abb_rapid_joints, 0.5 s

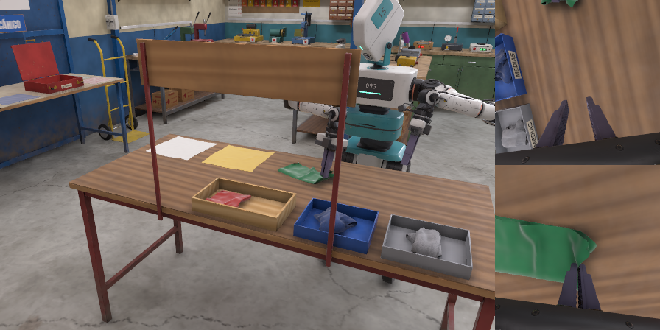R joints 82 15 -87 83 70 -88 -97, 533 -46 839, 20 -6 -98, 25 97 -1, 4. L joints 75 64 -64 120 80 -87 -37, 467 257 942, 32 -12 -94, -95 -2 -32, 37. Torso joints 316. Base. Camera 1982 501 1523, -77 -50 -39, -54 84 0
T_ROB_R: MoveAbsJ [81.6,15.0,-87.3,83.4,69.8,-88.4,-97.3], vmax, fine, tool0;
T_ROB_R: g_MoveTo 4.3;
T_ROB_L: MoveAbsJ [75.5,64.1,-64.1,119.9,79.8,-87.4,-36.7], vmax, fine, tool0;
T_ROB_L: g_MoveTo 36.9;
Set_torso [316.2];
Set_base [0.0,0.0,0.0];

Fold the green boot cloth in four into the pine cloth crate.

T_ROB_R: MoveAbsJ [82.0,28.9,-81.1,97.2,72.9,-85.4,-97.5], vmax, fine, tool0;
T_ROB_R: g_MoveTo 0.0;
T_ROB_L: MoveAbsJ [75.5,64.1,-64.1,119.9,79.7,-87.5,-36.6], vmax, fine, tool0;
